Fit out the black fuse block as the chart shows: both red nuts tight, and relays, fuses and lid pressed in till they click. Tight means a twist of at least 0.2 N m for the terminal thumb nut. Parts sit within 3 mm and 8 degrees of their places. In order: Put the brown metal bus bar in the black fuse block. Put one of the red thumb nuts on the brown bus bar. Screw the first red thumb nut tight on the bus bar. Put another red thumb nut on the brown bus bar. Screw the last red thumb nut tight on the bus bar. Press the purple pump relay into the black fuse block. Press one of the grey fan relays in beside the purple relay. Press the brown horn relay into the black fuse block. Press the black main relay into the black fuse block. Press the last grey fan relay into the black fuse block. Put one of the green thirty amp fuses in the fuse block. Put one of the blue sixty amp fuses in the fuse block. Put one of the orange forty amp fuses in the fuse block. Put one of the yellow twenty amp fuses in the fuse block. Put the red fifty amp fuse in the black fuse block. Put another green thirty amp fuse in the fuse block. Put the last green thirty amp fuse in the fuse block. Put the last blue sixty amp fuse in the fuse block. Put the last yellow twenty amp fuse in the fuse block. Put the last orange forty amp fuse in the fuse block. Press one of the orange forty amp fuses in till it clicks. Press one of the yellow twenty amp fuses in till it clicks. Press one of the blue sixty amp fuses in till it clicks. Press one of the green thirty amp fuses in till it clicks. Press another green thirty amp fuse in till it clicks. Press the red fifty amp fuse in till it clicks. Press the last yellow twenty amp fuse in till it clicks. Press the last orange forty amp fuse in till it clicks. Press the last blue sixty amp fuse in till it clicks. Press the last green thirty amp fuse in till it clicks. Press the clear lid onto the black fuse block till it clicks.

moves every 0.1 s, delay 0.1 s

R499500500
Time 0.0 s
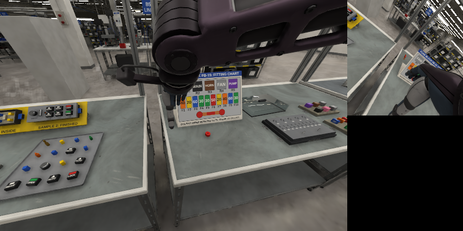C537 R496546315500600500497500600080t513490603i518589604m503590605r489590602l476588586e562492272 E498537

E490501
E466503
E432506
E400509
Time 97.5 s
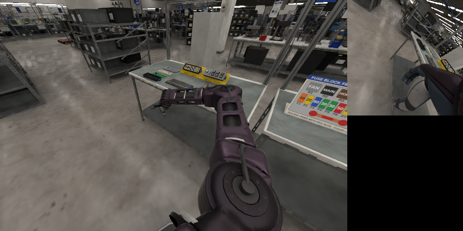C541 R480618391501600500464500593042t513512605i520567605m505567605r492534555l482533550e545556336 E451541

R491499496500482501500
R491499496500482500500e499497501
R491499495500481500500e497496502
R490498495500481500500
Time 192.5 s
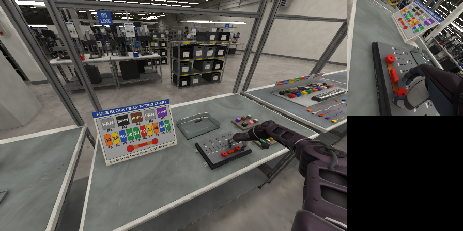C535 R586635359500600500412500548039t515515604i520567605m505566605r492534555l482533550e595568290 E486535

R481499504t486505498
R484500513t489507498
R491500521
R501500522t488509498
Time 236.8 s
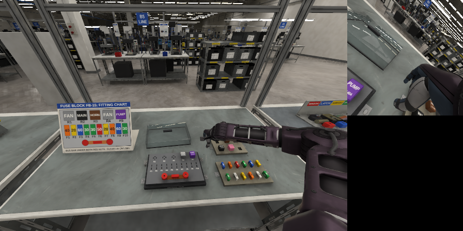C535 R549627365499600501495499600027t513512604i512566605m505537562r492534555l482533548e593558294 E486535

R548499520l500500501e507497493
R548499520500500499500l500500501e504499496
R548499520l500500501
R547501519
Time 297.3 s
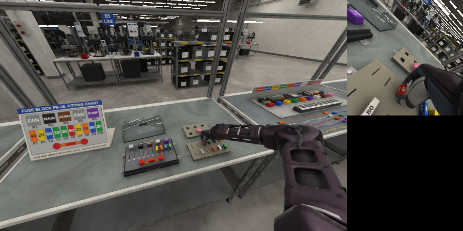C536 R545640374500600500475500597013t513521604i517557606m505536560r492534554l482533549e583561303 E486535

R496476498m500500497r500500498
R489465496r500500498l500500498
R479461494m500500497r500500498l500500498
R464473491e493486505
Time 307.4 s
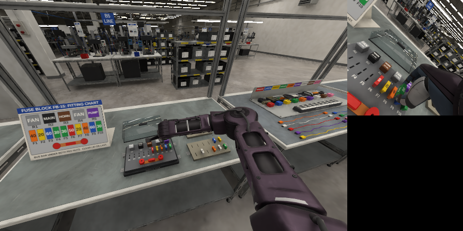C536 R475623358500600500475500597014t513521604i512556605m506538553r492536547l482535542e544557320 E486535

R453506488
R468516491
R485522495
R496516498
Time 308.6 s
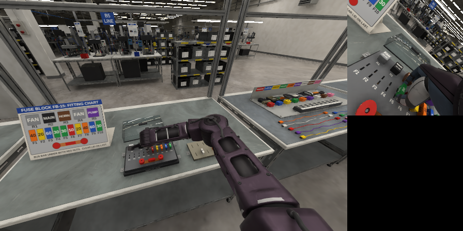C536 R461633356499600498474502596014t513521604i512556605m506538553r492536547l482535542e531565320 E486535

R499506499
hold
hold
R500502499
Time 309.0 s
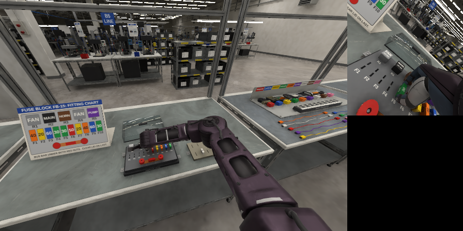C535 R461634356499600498474501596014t513521604i512556605m506538553r492536547l482535542e530566320 E486535

Re499498500
hold
hold
R500502499500500500500t502522493i504478492
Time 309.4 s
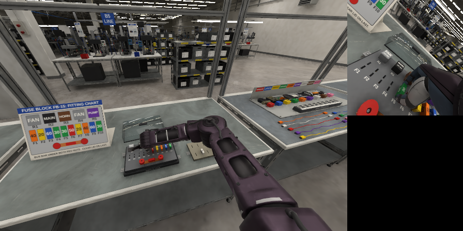C535 R461634356499600498474501597014t513521604i512556605m506538553r492536547l482535542e530566320 E486535

R500501499t500508498i501492498
R500500499t500499500i500501500
R501498499t500497500i500503500
R506487500t500495500i500505500
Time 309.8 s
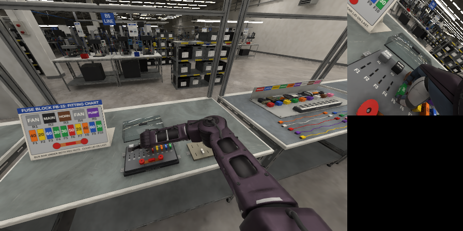C536 R461634356499600498474501596017t513519604i512559605m506538553r492536547l482535542e531565320 E486535

R515477501t500491500i500509500m500499504r500500503l500499503
R531480501t500494500m500498506r500499503l500499502
R546490503i500504500m500499507r500500504l501498505e544488498
R553496504m499500505r500500503l500499502e547490495
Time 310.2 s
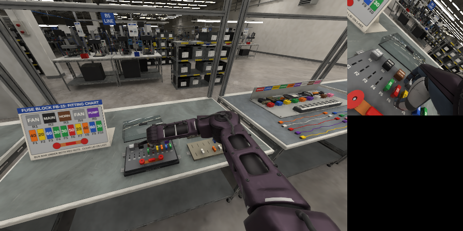C536 R474627357499600499474501597027t513512604i512567605m506536558r492535550l482534545e544560320 E486535

R554498505t500501500m499500504r500500503l501498503e548494491
R553499504l500499502e547497488
R552500504r500500502l501499502e543496486
R552501504e542497483
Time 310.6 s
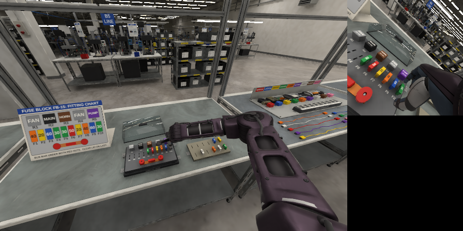C536 R497627359499600498474501596026t513513604i512566605m505536562r492535553l482532548e564558315 E486535

R553499504501501499500r500500501l500500501e541496481
R553500504r500499501e538497479
R553499504e536499478
R552499505l500501501e533498477
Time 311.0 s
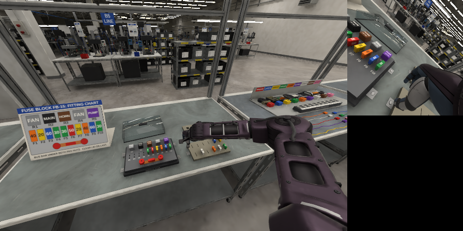C536 R521627361499600499475500597026t513513604i512566605m505536562r492534555l482532549e580557306 E486535

R552500504r500499501e530498477
R552499504e527498477
R553499505
R553499505
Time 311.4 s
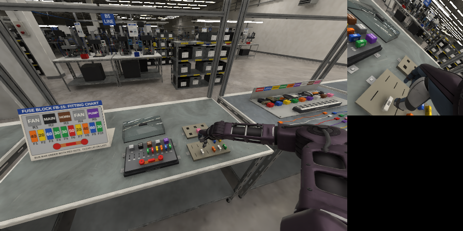C535 R543628364499600499474501597026t513513604i512566605m505536562r492533556l482533550e592557296 E486535

R553500505
R553500504
R551502504501500499500
R544512504
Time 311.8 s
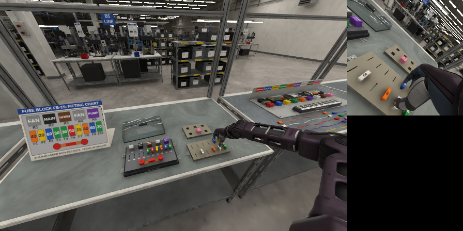C535 R567628366499600500475500597026t513513604i512566605m505536562r492533556l482533550e598558287 E486535

R533523503
R518527502
R505526500
R499516499
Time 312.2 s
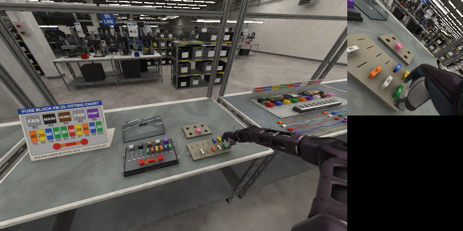C536 R576639367500600500475500597026t513513604i512566605m505536562r492533556l482533550e597562289 E486535

hold
hold
hold
hold
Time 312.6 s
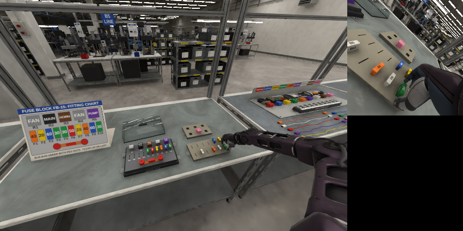C536 R576640367500600500475500597026t513513604i512566605m505536562r492533556l482533550e597562289 E486535

R498499499
hold
R498499499
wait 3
Rt500505500i501495500
hold
Rt500505500i500494500
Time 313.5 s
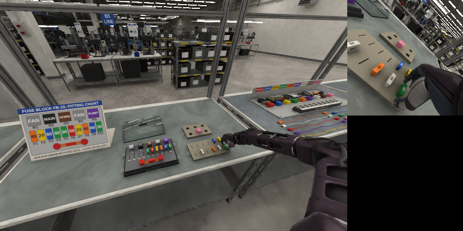C536 R576640367500600500475500597021t513516605i513563606m505536562r492533556l482533550e597562289 E486535

Rt500504500i500495500
Rt500504500i500495500
Rt500504500i500494500
Rt500504500i500499500
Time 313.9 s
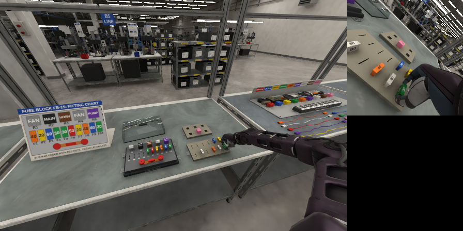C536 R576640367500600500475500597015t513519605i513559606m505536562r492533556l482533550e597562289 E486535

Rt500505499i500493498
Rt501516495i502482494m500500498r500500498l500500498
Rt502526490i504472489m501500497
R498494499t503528489i505472488r500500497l501500498
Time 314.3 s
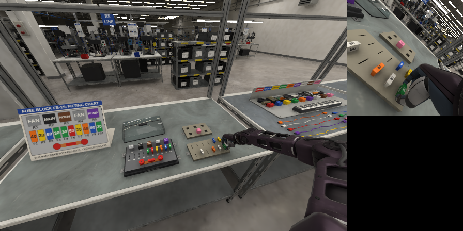C536 R576640367500600500475500597013t513521604i513557605m505536560r492533554l482533549e597562289 E486535

R498483498t503528489i505471488m500500497l501501498
R494471498m500500497r500500498
R487462497r500500498l500500498
R473466496m500500497r500500498l500500498
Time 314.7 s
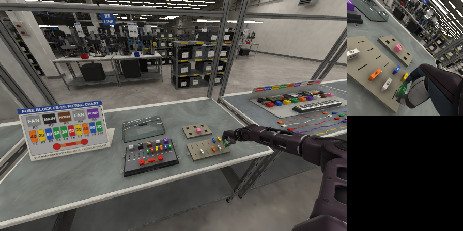C535 R573629367500600500475500597012t513522604i512557605m506536557r492533552l483534547e599559286 E486535

R458480494
R448492494m500500498r500500498l500500498
R445498494
R445499494m500501498r500501498l500500498
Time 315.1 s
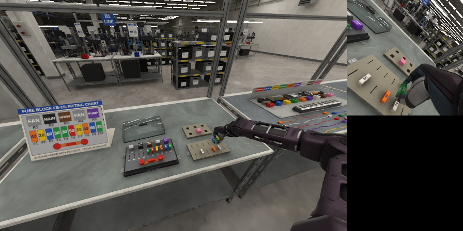C536 R554624364500600500475500597012t513522604i512557605m506536554r492533550l482534544e596558290 E486535

R445500493
R445500493
R446500493
R445499493m500501500r499501499l500501500e471494527
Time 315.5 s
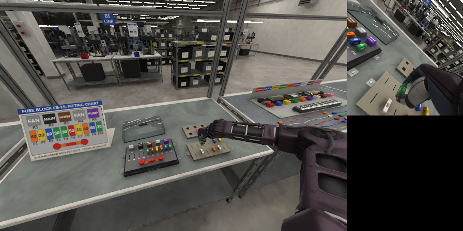C536 R530624362500600500475500597013t513522604i512557605m505537553r492534548l482534543e587559300 E486535

R446499493e467492526
R446499493e467499524
R445500492e463503523
R445499493e460501522
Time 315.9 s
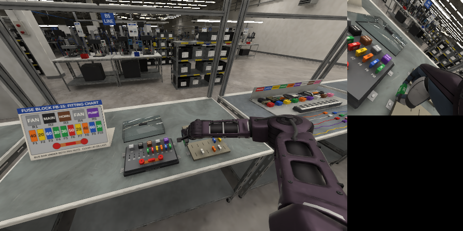C536 R507624359500600500475500597013t513522604i512557605m505538553r491535548l482535543e572557311 E486535

R446499493
R446500492
R447500493
R446499493e452501511
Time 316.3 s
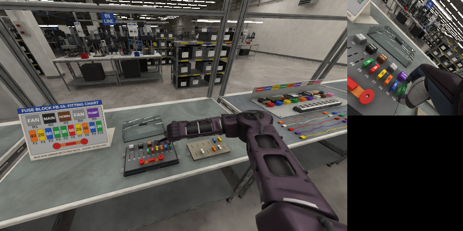C536 R484624357500600500475500597013t513522604i512557605m505538553r491535548l482535543e553559318 E486535

R446499493
R446500492
R447502492
R458511494
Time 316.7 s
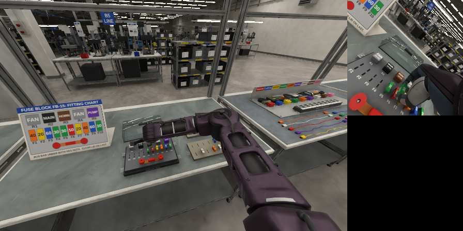C536 R461623354500600500475501597013t513522604i512557605m505538553r491535548l482535543e532560320 E486535

R475521496e472514497
R491521498
R498510499
Rt501527489r500501499
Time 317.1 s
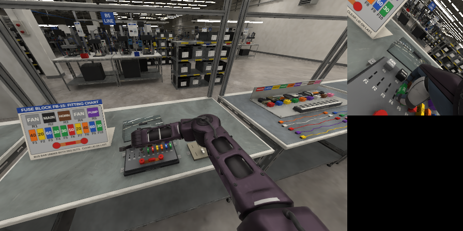C536 R455631353500600500475500597013t513522604i512557605m505538553r491535548l482535543e525564319 E486535

hold
hold
hold
hold
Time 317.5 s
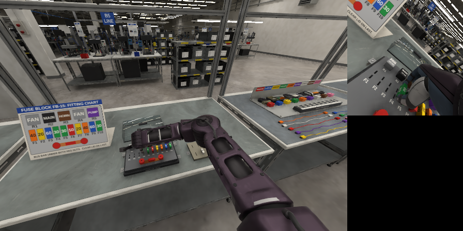C536 R455631353500600500475500597013t511522604i512557605m505538553r491536547l482535543e525565319 E486535

hold
R501499498t504528489
hold
R500500499
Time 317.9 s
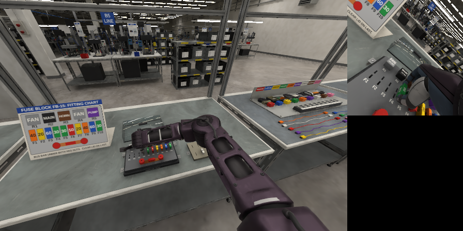C536 R455631353500600500475500597013t511522604i512557605m505538553r491536547l482535543e525564319 E486535

hold
hold
R498500499500502502500
R498502499500504503500
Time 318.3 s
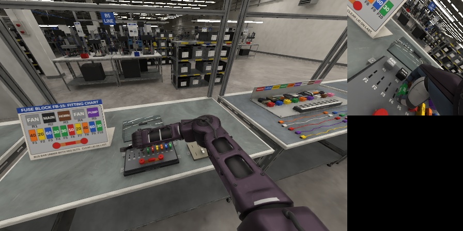C536 R455631353499600500476500597013t511522604i512557605m505538553r491536547l482535543e525565319 E486535

R499505499
R499507499t505528489
R499507499
R499506498
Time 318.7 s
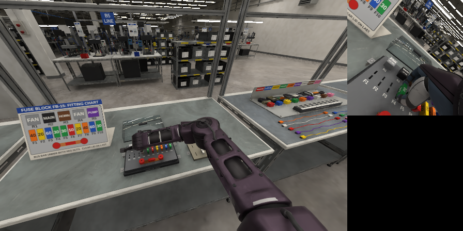C535 R454633354497600500478499598013t511522604i512557605m505538553r491536547l482535543e525567319 E486535

R499505498
hold
hold
R500502499t504522493i504478492
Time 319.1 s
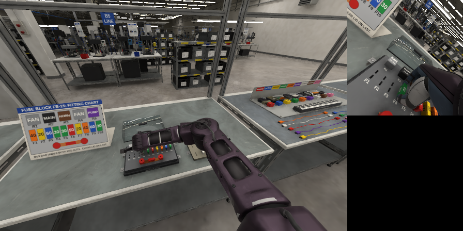C535 R454634354497600500478499598013t512522604i512557605m505538553r491536547l482535543e524567319 E486535

Rt501508498i501492498
R500501499t500499500i500501500
R501498499t500497500i500503500
R506488500t500495500i500505500
R513478502t500491500i500509500m500499504r500500503l500500501
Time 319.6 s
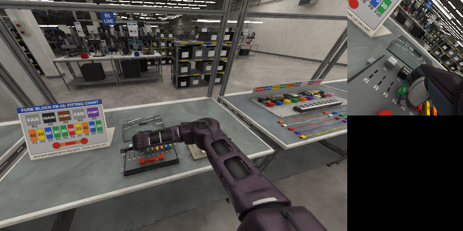C536 R456632354497600500478500598018t512519604i512561605m505538553r491536547l482535543e526566319 E486535

R529479506t501493500i500506500m500498506r500499503l500498504e528483504
R543488509t501496500m500498506r500498506l500499504e540487502
R551495511m500500505r500499504l500499502e547492499
R552499512500499499500m500500504r500500503l500500501e546495496
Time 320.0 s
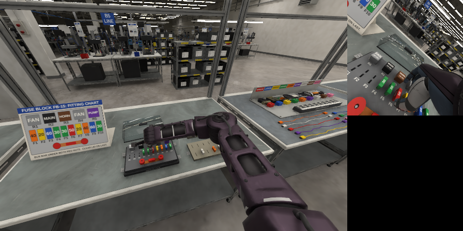C535 R472627358497600500478499598026t512512604i512567605m505536559r492534552l482533547e542562320 E486535

R550500511r500500502l500500501e542496494
R549500511e542496491
R549499510r500500502l501500501e540497489
R551499511l501500501e539495487
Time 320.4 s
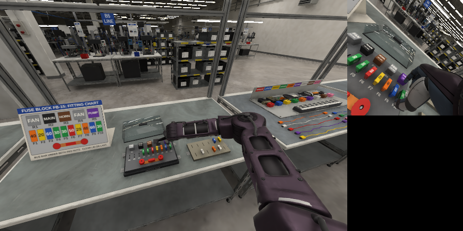C536 R494627363498600500477499597026t512512604i512567605m505536562r492534554l482533548e560560316 E486535

R551500511500499499500r500500501l500500501e537495485
R551499511l500500501e533496485
R550499511l500500501e532497483
R550499512e529496483
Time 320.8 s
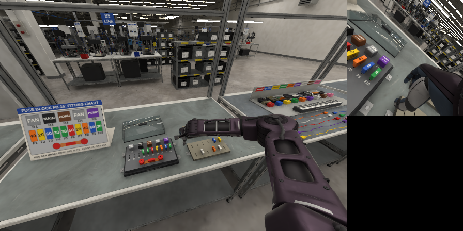C536 R516627368498600500476500597026t512512604i512567605m505536562r492534555l482533549e575558309 E486535

R550500511
R550499511500499499500
R551499511
R550499511
